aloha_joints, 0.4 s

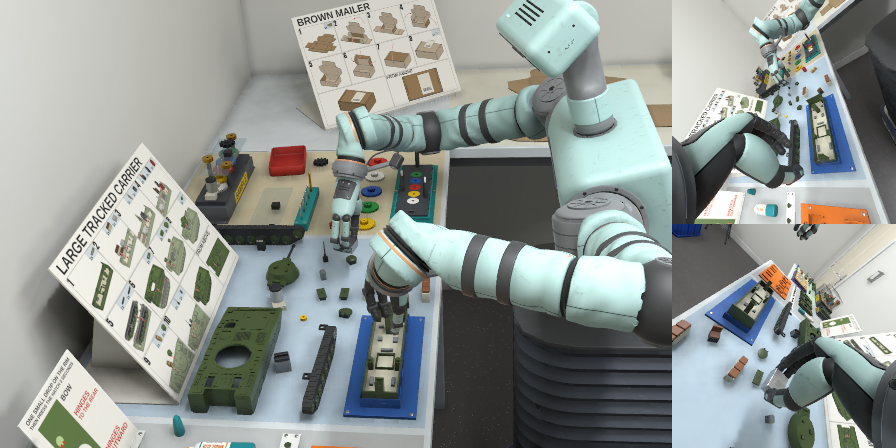R joints 73 39 -38 106 104 -95 24, 503 -10 100, 1 0 -100, 26 97 0, 25, tips 13 20 104, 18 57 106, 3 58 105. L joints 96 124 -73 122 157 -72 -23, 394 349 204, 0 0 -100, -53 85 0, 26, tips 13 -20 104, 18 -59 105, 4 -58 105. Torso joints 149. Base. Camera 273 1260 919, 17 -84 -52, -99 -14 -9
[1.682, 2.162, -1.282, 2.131, 2.734, -1.265, -0.399, 0.32, 0.013, -0.020, 0.104, 0.018, -0.059, 0.105, 0.004, -0.058, 0.105, 1.280, 0.674, -0.671, 1.849, 1.822, -1.658, 0.420, 0.31, 0.013, 0.020, 0.104, 0.018, 0.057, 0.106, 0.003, 0.058, 0.105, 0.149, 0.000, 0.000, 0.000]

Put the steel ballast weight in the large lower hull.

[1.681, 2.161, -1.284, 2.131, 2.733, -1.262, -0.400, 0.33, 0.013, -0.020, 0.105, 0.018, -0.059, 0.106, 0.004, -0.059, 0.105, 1.381, 0.443, -0.772, 1.766, 1.732, -1.645, 0.478, 0.12, 0.014, 0.039, 0.099, 0.017, 0.044, 0.102, 0.004, 0.050, 0.103, 0.149, 0.000, 0.000, 0.000]
